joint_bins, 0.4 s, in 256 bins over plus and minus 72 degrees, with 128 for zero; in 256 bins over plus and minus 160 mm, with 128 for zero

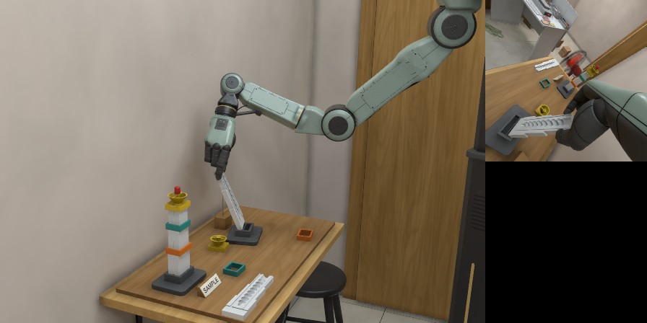R joints -37 40 73 32 -103 -82, 528 459 233, 16 0 -99, -59 80 -10, 19, tips 18 30 148, 20 82 150, 8 54 77, -14 52 68. Torso joints 728. Camera -685 1492 702, 71 -65 -27, -68 -74 1

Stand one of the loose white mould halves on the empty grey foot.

137 124 131 142 129 123 9 128 128 128 128 128 128 128 128 128 128 128 128 128
